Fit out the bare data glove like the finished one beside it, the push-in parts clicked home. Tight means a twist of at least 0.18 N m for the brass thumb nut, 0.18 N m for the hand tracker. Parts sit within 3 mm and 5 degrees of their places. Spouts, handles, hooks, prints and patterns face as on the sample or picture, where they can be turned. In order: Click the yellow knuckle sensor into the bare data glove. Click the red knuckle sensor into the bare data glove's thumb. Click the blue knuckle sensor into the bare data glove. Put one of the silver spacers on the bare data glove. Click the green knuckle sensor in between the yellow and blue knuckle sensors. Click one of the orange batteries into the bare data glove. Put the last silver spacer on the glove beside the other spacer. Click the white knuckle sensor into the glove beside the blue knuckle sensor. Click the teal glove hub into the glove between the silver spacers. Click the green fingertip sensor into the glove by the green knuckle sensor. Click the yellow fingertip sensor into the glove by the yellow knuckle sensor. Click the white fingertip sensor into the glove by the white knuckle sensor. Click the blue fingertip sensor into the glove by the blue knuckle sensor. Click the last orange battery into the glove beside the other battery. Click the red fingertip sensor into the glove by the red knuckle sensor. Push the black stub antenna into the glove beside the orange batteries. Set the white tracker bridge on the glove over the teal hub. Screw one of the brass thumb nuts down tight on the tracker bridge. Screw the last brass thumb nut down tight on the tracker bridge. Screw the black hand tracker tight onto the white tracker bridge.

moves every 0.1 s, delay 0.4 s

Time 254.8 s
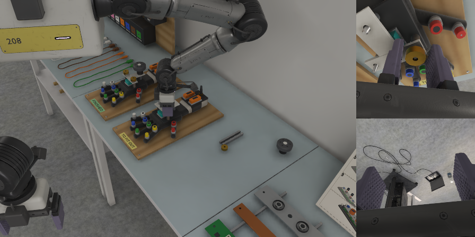C542 R425657348501600500599499510094e347620372 L489718505500600500520500402032e552620497

L500500499500438500500
L500500500500438500500
L500500501500438500500
L500500501500438500500
L500500500500438500500e498497509
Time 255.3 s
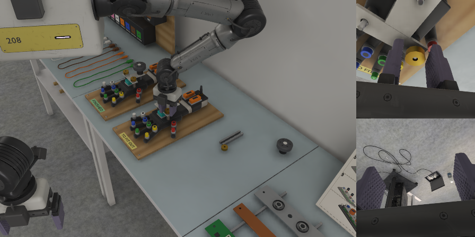C542 R425657348500600500599500510094e347620372 L489718505500600500596500472032e551618501

L500500500500451500500
L500500500500474500500
hold
hold
hold
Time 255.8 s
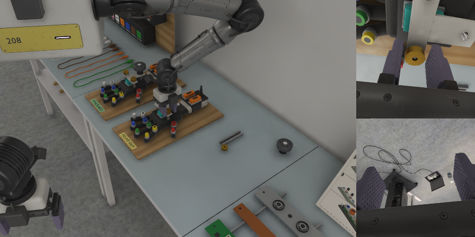C542 R425657348500600500599500510094e347620372 L489718505500600501573500568032e550617506

L500500500500501500467
hold
hold
hold
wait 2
L501500500500512500500
